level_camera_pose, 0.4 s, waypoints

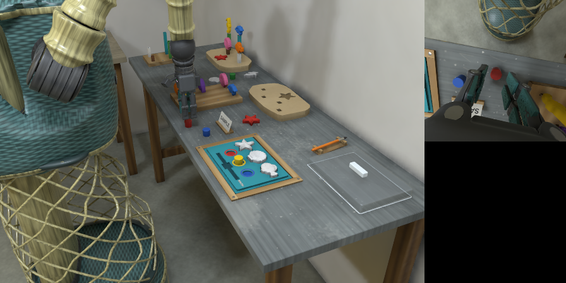R -109 653 1295, 1 100 0, -26 0 97, 41. Base. Camera 1497, -2 52 86, 100 4 0
R473663574501600500474500597041 B500500500

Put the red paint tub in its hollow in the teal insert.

R472672574501600500474500597041
